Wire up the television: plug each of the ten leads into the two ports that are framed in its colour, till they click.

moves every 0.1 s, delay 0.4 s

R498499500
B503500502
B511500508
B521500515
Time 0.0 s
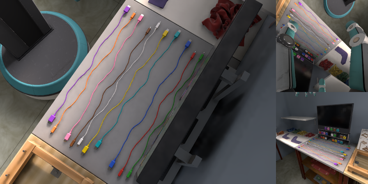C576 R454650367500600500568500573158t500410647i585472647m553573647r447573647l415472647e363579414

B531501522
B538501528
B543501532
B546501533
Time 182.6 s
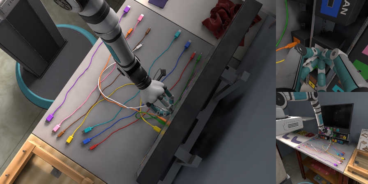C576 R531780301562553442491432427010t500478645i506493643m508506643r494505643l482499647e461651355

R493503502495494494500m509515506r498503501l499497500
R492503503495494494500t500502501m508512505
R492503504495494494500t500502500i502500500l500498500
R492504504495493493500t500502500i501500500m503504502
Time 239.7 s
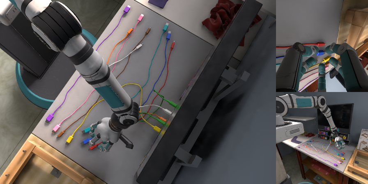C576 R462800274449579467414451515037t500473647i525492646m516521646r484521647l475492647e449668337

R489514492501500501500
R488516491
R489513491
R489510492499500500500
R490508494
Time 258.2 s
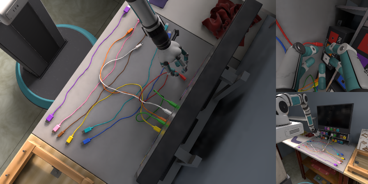C576 R546801350548577457507448415037t500473646i525492647m516521646r485521647l474492647e472663384

R506507493499502499500t500501500i498501500m499499500r501499500l502501500
R503504495t500505500i495502500m497496500r503496500l505502500
R500503498i495502500l505502500
R499502500t500505500i494502500m497496500r503496500l506502500
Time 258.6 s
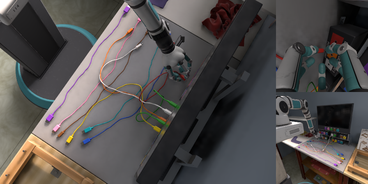C576 R551808347546574450498445416037t500473646i525492647m516521646r485521647l474492647e473673385

R498502500t500499500i494502500m497496500r503496500l506501500
Rt500498500i494502499m497496500r503496500l507501499
Ri494502499m497496500r503495500l508501499
Ri494502500m497496500r503495500l508501499
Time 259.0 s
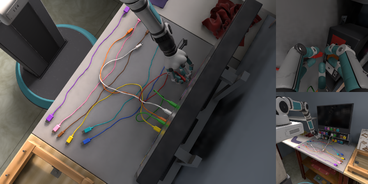C576 R552810345546573449497444417029t500478647i521493647m513518647r487518647l478494647e473676385

Rm497496500r503495500l508501499
Ri496501500m497496500r503496499l508500498
Rt500500501i497501498m498498498r502497498l507500496
Rt500504498i492503495m495494495r505494495l512501493
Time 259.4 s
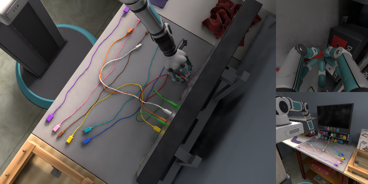C576 R552811345546573449496444417021t500478646i514495647m510514647r490513647l482496648e473676385

Rt500508497i487504492m493490492r508490492l517503490
Rt500509496i488504492m492489492r508489492l517502490
Ri488504492l517502490
Rt500509496l517502490
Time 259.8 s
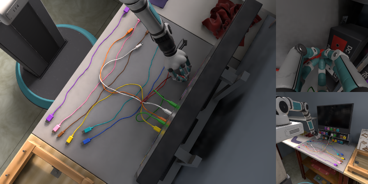C576 R552811345546573449496444417015t500479646i510496646m507510646r493509646l485498648e473676385

hold
hold
hold
hold
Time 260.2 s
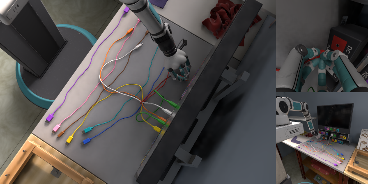C576 R552811345546573449497444417010t500480645i506497644m506508644r495507644l487499647e473676385

hold
R496490502t500511494i487506491m490487490r509488490l522503487
R494480504t500512493m489486489r510487489l523503486
R492468506i488507491r510486489l523503486
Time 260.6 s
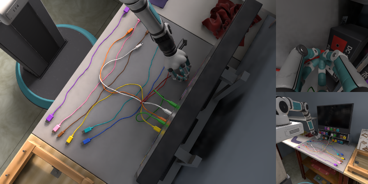C576 R552811345546573449497444417009t500481645i505497643m506508644r495507644l486499647e473676385

R491460507499501499500
R490452507
R487451509499500499500
R476466517498501497500
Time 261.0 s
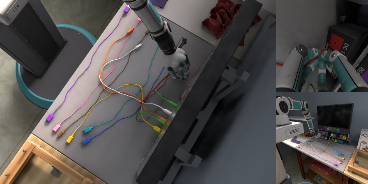C576 R551805346546573449497445417008t500481645i501496641m507506644r496506644l487500646e473668385

R465486526496502495500
R463501531493503492500
R469508530491504489500
R488512519489505487500
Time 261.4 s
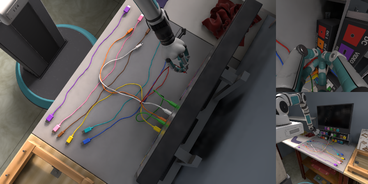C576 R546786350547571448495443418008t500482645i501496641m507506644r496506644l487500647e469649389

R508514506488505487500
R517527496491504491500
R520539492495502495500
R522536487
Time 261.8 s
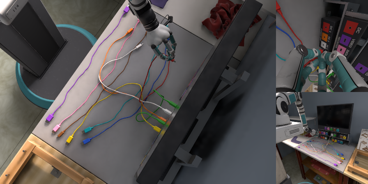C576 R532787362553559439483436425007t500482645i501496641m507506644r496506644l487500647e471654401

R523526485499500498500
R521516487
R515510490
R508504494
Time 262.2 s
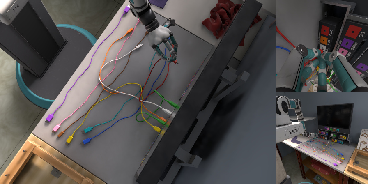C576 R541799361556545430472431433007t500482645i501496641m507506644r496506644l487500647e474676402

hold
hold
hold
R503497498500497502500
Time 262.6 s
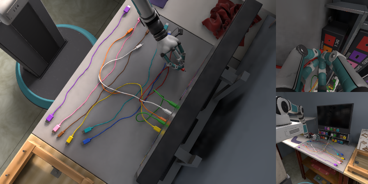C576 R549806355556543430471431434007t500482645i500496641m507506644r496506644l487500647e473685399

R507496495500495504500
R509495494501495504500
R510495494501494504500
R510495494500495503500
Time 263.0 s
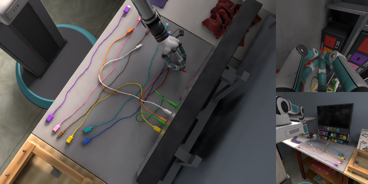C576 R550806355557544430472431434007t500482645i500496641m507506644r496506644l487500647e473685398

R509497494500497502500
R507499495
R505499496
R504498497
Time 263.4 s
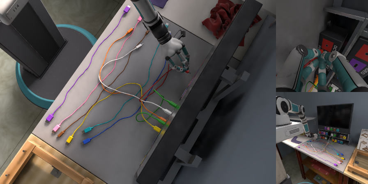C576 R554805353560548435482430431007t500482645i500496641m507506644r496506644l487500647e474682395

R503498497
R502499498500500500500
R501499498
hold
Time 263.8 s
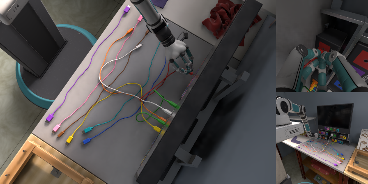C576 R558805351560548436484429431007t500482645i500496640m507506644r496506644l487500647e473683394

hold
hold
hold
hold
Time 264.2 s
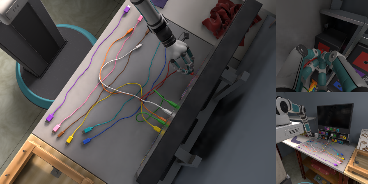C576 R558805351560549436484429431007t500482644i500496640m508506644r496506644l487501647e473683393

hold
hold
R502497498
hold
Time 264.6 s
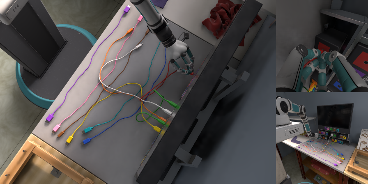C576 R558805351560549436484429431007t500482644i500496640m508506644r496506644l487501647e473683393

R502498498
R503499498
R502500497
hold
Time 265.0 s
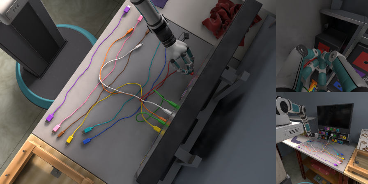C576 R558804351560549436484429431007t500482644i500496640m508505644r496506644l487501647e473683393

R501498496
hold
R502496498
hold
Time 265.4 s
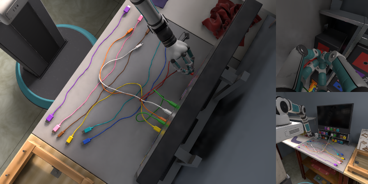C576 R558805351560549436484429431007t500482644i499496640m508505644r497506644l487501647e473684393

R502498498
R502499497
hold
hold
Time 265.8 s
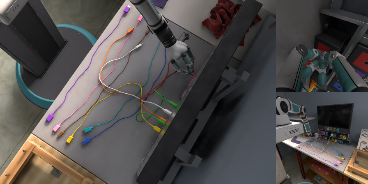C576 R558804351560549436484429431007t500483644i499496640m508505644r497507644l487501647e473683393

R501499498t500510495i494506495
hold
hold
Rt500514493i490508491m484486485r510481484l528502481
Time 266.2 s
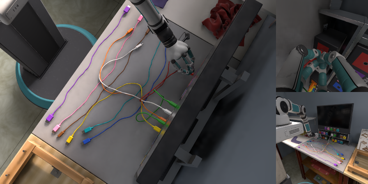C576 R559805351560549436484429431006t500483644i497496639m508503643r498507644l488502646e473684393

R501499498t500515492i488508490m483485484r511480483l529502479
R502499497t500515491i488508489m482486483r511479482
R501501498t500509495i493506495m485491489r507484488l523501485
R502501498t500495503i513500509m498508504r494502504l501494501
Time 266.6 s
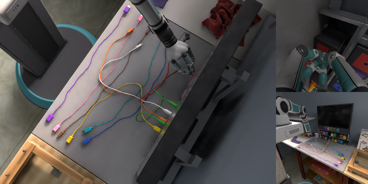C576 R559805351560549436484429431006t500484644i497496638m509502643r498507644l488502646e473684393

R501502497t500498503i510501508m495505503r496499503l505495501
R501501496t500500503i507501510m494503503r497497503
R502500495t500503501i504502507m494499501r501493502l509498501
R504498495t500506500m493497502r503493501l509501500
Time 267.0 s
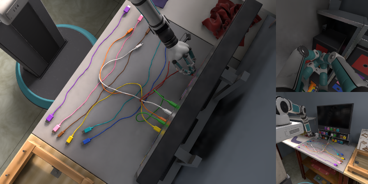C576 R560805350560549436484429431005t500485644i496497638m509501643r500508643l489503646e473685393

R505498496t500508499
Rt500510498
Rt500512497
R506498495t500513496
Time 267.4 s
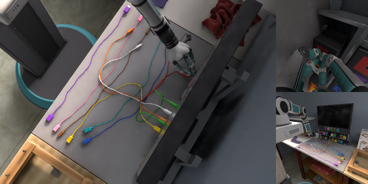C576 R561805349560549436484429431008t500482648i498495646m507504647r495509650l487497651e473686392

Rt500513496i504505502m497498499r505493497l511502496
R499499499500500500500t500519490i492509495m489487491r514482489l524507488
Rt500527484i480512485m483477482r521471479l536510478
Rt500531479i472514477m477470473r524466471l542512470
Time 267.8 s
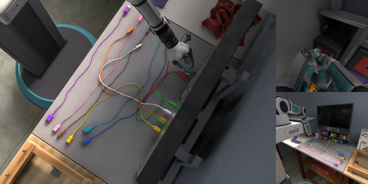C576 R560806350560549436485429431007t500482651i498494647m504503650r494509652l487497653e473686393

R502498498i474513478r522466472
Rt500529481i475513478m477471473r521467472l540511471
R502499499t500528482i477511479m478472474r519468474l539510473
R500500502t500518487i490507488m486482484r511479483l526506483
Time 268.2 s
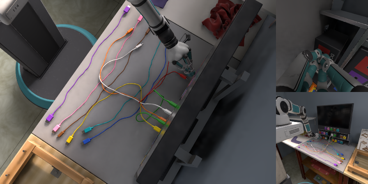C576 R560806350559549437485429431004t500485650i497497646m506504650r496507651l489499652e473686393

R498502504500499500500t500501495i516499500m501502495r495499495l498497497
R496502504499498499500t500490498i529494501m512518499r485512497l484493497
R494500503498496498500t500489499i531494503m512518499r483514499l481492499
R492499503497494497500i525495504m509512499r486511500l486494499
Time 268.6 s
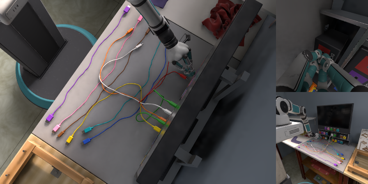C576 R560806350559549436485429431004t500486649i497498645m508503650r498507650l489501652e473686393

R492499503496493495500m501507499r494506500l494496499
R492500503496492494500i503499500m497504499r498502499l499497498
R492500503496491495500i500500501r501500500l501499499
R491501502496491495500m498501500
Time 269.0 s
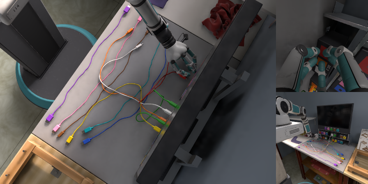C576 R558807352564546439487428432033t500476647i523493645m520516647r485519647l475495649e473686393

R491501503496492494500t500503500i502499501m498500500l502500500
R493500503497493495500t500506500i498500500m496497500r503497500l505501500
R494501502498495497500t500509500i495501500m495494500r505494500l509502500
R496500500499497498500t500505500i491503500m493491500r507492500l510503500
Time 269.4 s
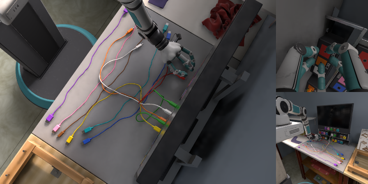C576 R555807353575537445490425435035t500475647i526492646m517520646r483520647l474493647e473688391

Rt500506500i489503500m497496500r504496500l506501500
Ri490503500m496496500r505495499l506501499
Ri495502500
Rt500502499i498501499m498498499r502497499l503501499
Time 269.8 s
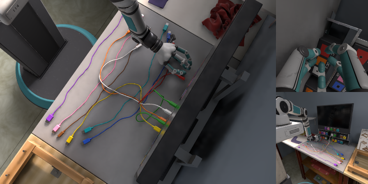C576 R554808355581532450491423436021t500483647i522493647m512515647r488515647l482495647e472691389

R499499500t500501500i498501500r501499500
Rm499499500
hold
hold
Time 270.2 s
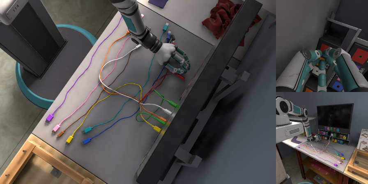C576 R554808354581531450490423437010t500487647i513496646m508511646r492511647l487496646e472691389

R499499501
hold
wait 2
R500498499
R502498497
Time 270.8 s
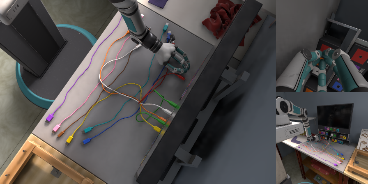C576 R554808355581531450491423437010t500487647i513496647m508511647r492511647l487496646e472691389

R503499496
R503499497
R503499497
R503498497
R503499497
R504499497
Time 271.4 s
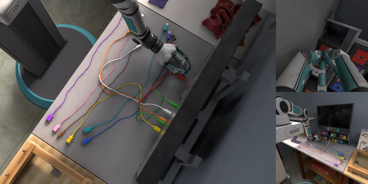C576 R555808354581531450490423437010t500487647i513496647m508511647r492511647l487496646e472691389

R504499497
R504498497
R503498497
R503499497
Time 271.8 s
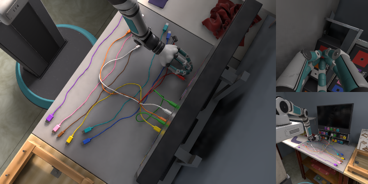C576 R557808353581531450490423437010t500487647i513496647m508511647r492511647l487496646e472692388

R503499496
R503499496
R502499497
hold
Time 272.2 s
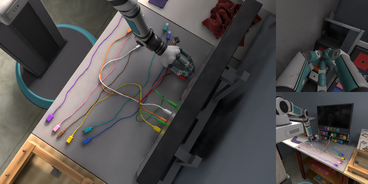C576 R559808351581531450490423437010t500487647i513496647m508511647r492511647l487496646e472693387

hold
R498497500
R497490500t500497499i503499499m502502499r498502499l497499500
R494482500500499501500t500493499i506498499m504505499r496505499l494498500
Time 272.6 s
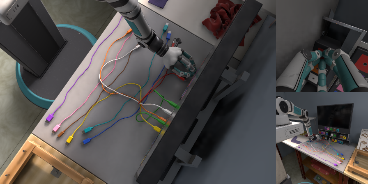C576 R561808350581531450491423437010t500487647i513496647m508511647r492511647l488496646e471694387

R489476503501498502500t500490500i509497500m506508500r494508500l491497500
R485471505t500492501i508497501m505507501l492497501
R487465502501498502500
R491462498502497504500t500498500i503499500l497499500
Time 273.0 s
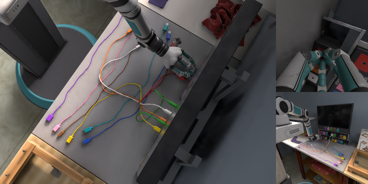C576 R560805350581531450491423437012t500486646i514496646m508511646r492511646l486496646e472689386

R487468495504494506500
R479477494505492509500
R473481496505491510500
R470480498505490511500
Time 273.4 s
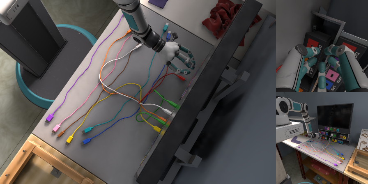C576 R555792352581535454496424435030t500477647i522493647m514518647r486519647l478493647e473670385

R469481499504490511500
R469481499504491511500
R469481500504491511500
R469482500504491511500
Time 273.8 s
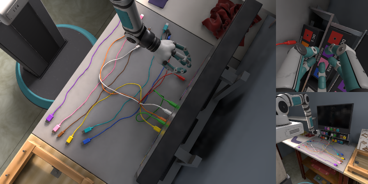C576 R546783350580549466514429431031t500476647i523492647m514519647r486519647l477493646e468651377

R470491500503490512500
R471500500502490512500
R472504500502491511500
R474503500502492510500
